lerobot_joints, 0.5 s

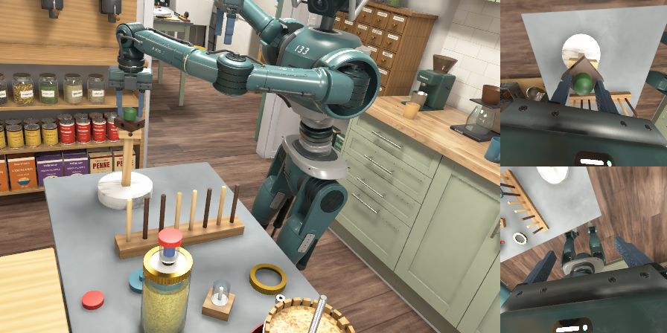R joints 125 30 -81 109 -52 104 -95, 315 -83 1292, 0 0 -100, 0 -100 0, 110. L joints 91 1 -84 48 87 -95 133, 578 13 1077, -1 0 -100, -100 7 1, 44. Torso joints 480. Base. Camera 637 1122 1518, -33 -82 -46, -94 29 16
{"right_j1.pos": 124.7, "right_j2.pos": 30.4, "right_j3.pos": -80.7, "right_j4.pos": 108.5, "right_j5.pos": -52.2, "right_j6.pos": 104.0, "right_j7.pos": -94.7, "right_grip.pos": 100, "left_j1.pos": 90.8, "left_j2.pos": 1.5, "left_j3.pos": -84.3, "left_j4.pos": 48.4, "left_j5.pos": 87.1, "left_j6.pos": -95.1, "left_j7.pos": 132.6, "left_grip.pos": 40, "t1.pos": 479.9, "forward.pos": 0.0, "left.pos": 0.0, "turn_left.pos": 0.0}

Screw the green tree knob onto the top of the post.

{"right_j1.pos": 124.8, "right_j2.pos": 30.4, "right_j3.pos": -80.6, "right_j4.pos": 108.5, "right_j5.pos": -52.1, "right_j6.pos": 104.1, "right_j7.pos": -94.7, "right_grip.pos": 100, "left_j1.pos": 90.8, "left_j2.pos": 1.6, "left_j3.pos": -84.2, "left_j4.pos": 48.6, "left_j5.pos": 86.9, "left_j6.pos": -95.0, "left_j7.pos": 133.1, "left_grip.pos": 3, "t1.pos": 479.8, "forward.pos": -0.1, "left.pos": -0.1, "turn_left.pos": 0.0}
